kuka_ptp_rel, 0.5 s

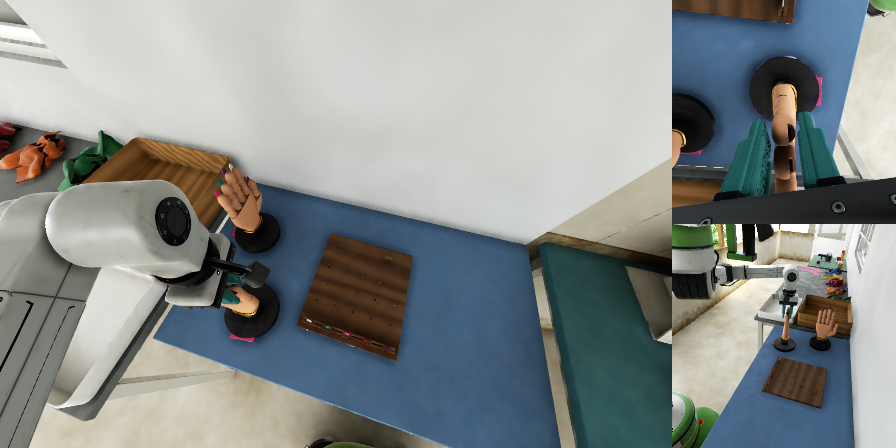R joints -108 76 86 95 -76 -95 -85, 582 406 1039, 0 0 -100, -99 -15 0, 27. Torso joints 533. Base. Head 10 59. Camera 509 207 1439, 51 9 -86, 17 -99 0

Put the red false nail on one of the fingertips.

PTP_REL {A1 -0.94, A2 1.98, A3 0.46, A4 7.47, A5 -2.33, A6 -0.65, A7 19.82}
GRIP(29.6)
SET_torso({t1 1.4})
